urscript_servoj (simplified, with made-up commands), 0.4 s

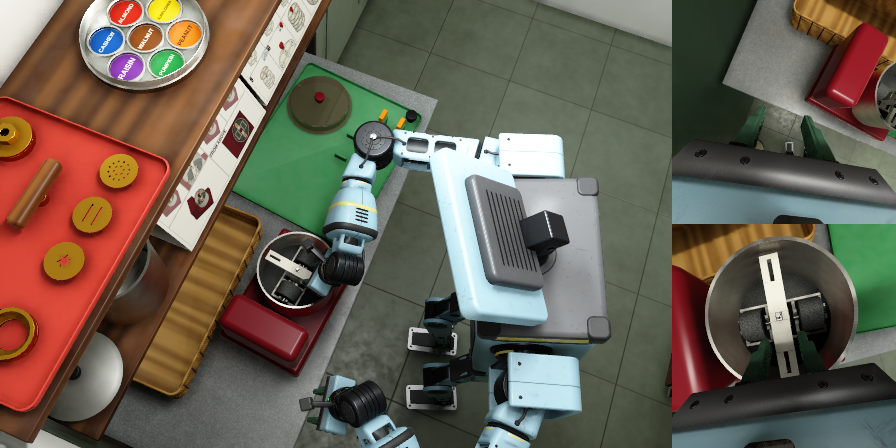R joints 95 14 -95 100 -120 94 110, 473 -37 195, 39 -19 -90, -40 -92 2, 37. L joints 100 70 -78 128 -103 83 51, 432 301 320, 43 -5 -90, -13 -99 -1, 50. Torso joints 506. Base. Camera 417 470 1797, 0 -38 -93, -100 -7 3
right: servoj([1.6642, 0.2396, -1.6655, 1.7411, -2.0868, 1.6424, 1.9246])
right: rq_move(169)
left: servoj([1.7452, 1.2140, -1.3607, 2.2262, -1.8018, 1.4516, 0.8818])
left: rq_move(138)
set_torso([0.506])
set_base([0.000, 0.000, 0.0000])

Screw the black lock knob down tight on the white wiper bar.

right: servoj([1.7295, 0.4965, -1.5927, 2.0015, -1.9848, 1.6060, 1.6832])
right: rq_move(134)
set_base([0.000, 0.000, 0.0002])
